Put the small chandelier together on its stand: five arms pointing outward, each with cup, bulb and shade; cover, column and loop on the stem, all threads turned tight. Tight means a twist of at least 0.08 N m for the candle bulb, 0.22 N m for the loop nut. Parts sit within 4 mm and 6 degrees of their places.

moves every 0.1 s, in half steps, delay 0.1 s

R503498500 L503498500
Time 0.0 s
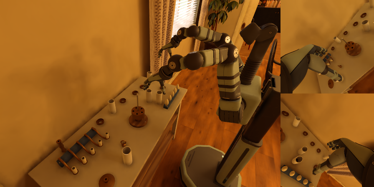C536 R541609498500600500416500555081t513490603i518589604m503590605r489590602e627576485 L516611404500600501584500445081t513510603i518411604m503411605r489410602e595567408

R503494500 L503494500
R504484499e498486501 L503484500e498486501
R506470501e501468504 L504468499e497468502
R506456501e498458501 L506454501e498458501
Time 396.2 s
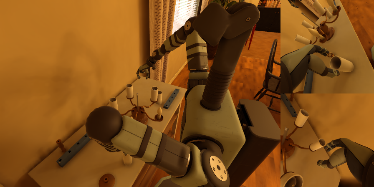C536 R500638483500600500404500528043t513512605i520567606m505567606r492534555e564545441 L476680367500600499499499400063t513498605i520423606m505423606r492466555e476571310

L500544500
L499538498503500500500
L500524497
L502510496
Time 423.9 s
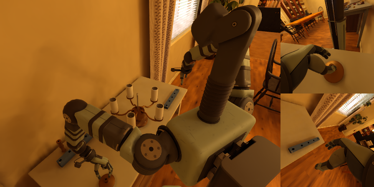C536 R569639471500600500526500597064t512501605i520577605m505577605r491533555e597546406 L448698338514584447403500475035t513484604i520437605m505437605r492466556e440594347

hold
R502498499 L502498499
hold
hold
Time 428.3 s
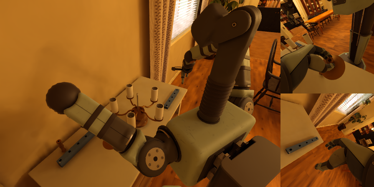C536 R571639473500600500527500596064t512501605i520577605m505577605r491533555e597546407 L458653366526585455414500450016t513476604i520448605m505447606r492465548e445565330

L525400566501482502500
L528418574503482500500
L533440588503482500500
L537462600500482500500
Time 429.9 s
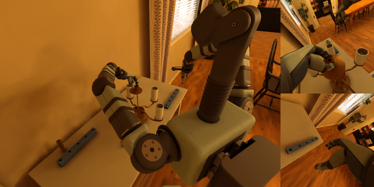C536 R571639473500600500527500596064t512501605i520577605m505577605r491533555e597546406 L489635449541587473447499415016t513476604i520448605m505447606r492464547e462583368

L501518502502496499500
L500510497
L500504497501498502500
Lt502483494
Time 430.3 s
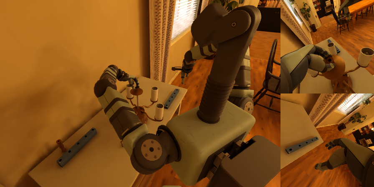C536 R571639473500600500527500596064t512501605i520577605m505577605r491533555e597546406 L489638451542587475449500414016t513476604i520448605m505447606r492464547e463586370

hold
R500498497
hold
hold
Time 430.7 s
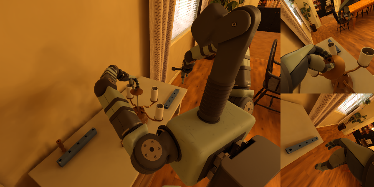C536 R571639473500600500527500596064t512501605i520577605m505577605r491533555e597546406 L489639451542587475449500414016t513475604i520448605m505446606r492464547e463585369

hold
L501498494
L500498493
hold
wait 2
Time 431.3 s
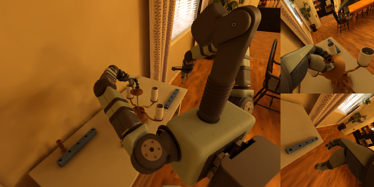C536 R571639473500600500527500596064t512501605i520577605m505577605r491533555e597546406 L489639450542587475449500414016t513475604i520448605m505446606r492464547e462585369

L501498494
L501500494
L502504493500500497500
L505506494
L505508494
L504508495
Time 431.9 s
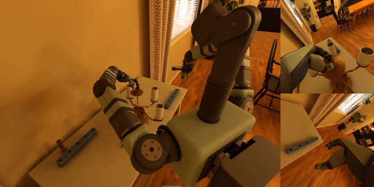C536 R571639473500600500527500596064t512501605i520577605m505577605r491533555e597546406 L490640450543587475449501414016t513475604i520448605m505446606r492464547e462585369

L499508496
L499508496
L500508497
L500498497t502484495i498508497
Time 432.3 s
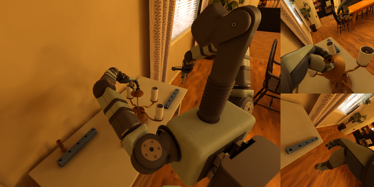C536 R571639473500600500527500596064t512501605i520577605m505577605r491533555e597546406 L490642450543587476449501414016t513475604i521448605m505447605r492464547e462586369

hold
L500498497
hold
hold
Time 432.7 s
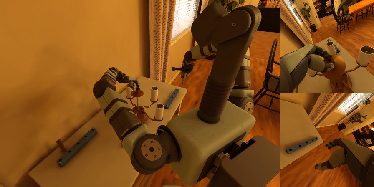C536 R571639473500600500527500596064t512501605i520577605m505577605r491533555e597546406 L490642450543587475449501414016t514475604i520448605m505447605r492464547e462586369

hold
hold
L500496497t500484495
L502494499
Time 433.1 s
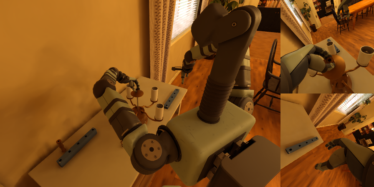C536 R571639473500600500527500596064t512501605i520577605m505577605r491533555e597546406 L490642450543587475449501414016t514476604i520448605m505447605r492464547e462586369

hold
L502496499
L502498499
L503502498
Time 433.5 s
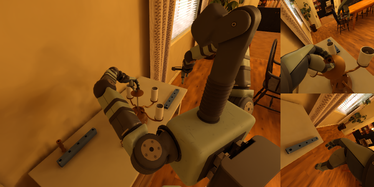C536 R571639473500600500527500596064t512501605i520577605m505577605r491533555e597546406 L490641450543587475449501414016t513476604i520448605m505447605r492464547e462586369

L502506496
L501508494
L499508496
hold
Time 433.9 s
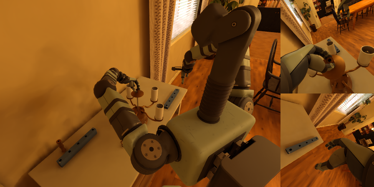C536 R571639473500600500527500596064t512501605i520577605m505577605r491533555e597546406 L490643450543587475449501414016t513476604i520448605m505447605r492464547e462587370

hold
L502498496
hold
hold
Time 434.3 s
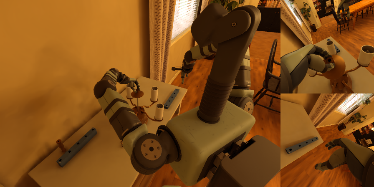C536 R571639473500600500527500596064t512501605i520577605m505577605r491533555e597546406 L490643450543587475449501414016t513476604i520448605m505447605r492464547e462587370

L500510497
L500524497
L501542494
L501556494
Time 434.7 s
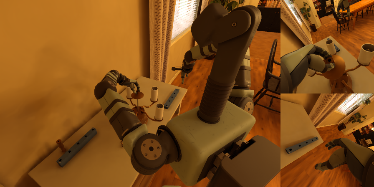C536 R571639473500600500527500596064t512501605i520577605m505577605r491533555e597546406 L490647450543587475449501414016t513476604i520448605m505447605r492464547e462589370

L502566496
L500566497
L500568497
L502566496
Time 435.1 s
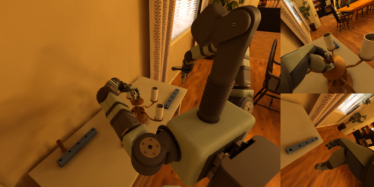C536 R571639473500600500527500596064t512501605i520577605m505577605r491533555e597546406 L490661450543587475449501414016t513476604i520448605m505447605r492464547e462597372

L502564496
L502556496t500483495i499507498
L502542496
L500528497
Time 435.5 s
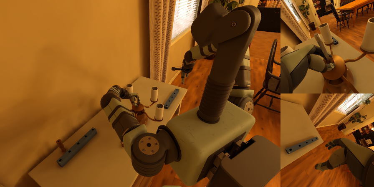C536 R571639473500600500527500596064t512501605i520577605m505577605r491533555e597546406 L490675450543587475449501414016t513476604i520448605m505447605r492464547e464607374

L499514496
L501506494
hold
hold
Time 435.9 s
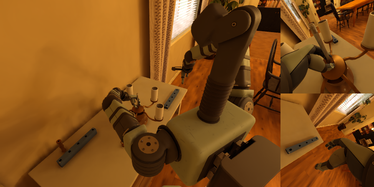C536 R571639473500600500527500596064t512501605i520577605m505577605r491533555e597546406 L490678450543587475449501414016t512476604i520448605m505447605r492464547e465610374

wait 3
Lt500491498i499504499m500504499
L502496496t499500500i500501500m500501500
Lt500501500i500499500m500499500
L500494497
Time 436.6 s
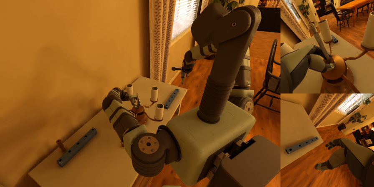C536 R571639473500600500527500596064t512501605i520577605m505577605r491533555e597546406 L490678450543587475449501414017t512477605i520448605m505446606r492464547e465610374

L496488498t501500500i500499500m500499500
L493480500t500501500i500499500m500499500
L483468500t500504500i500495500m500495500
L473458498501498502500t500509500i500490500m500492500r500501504
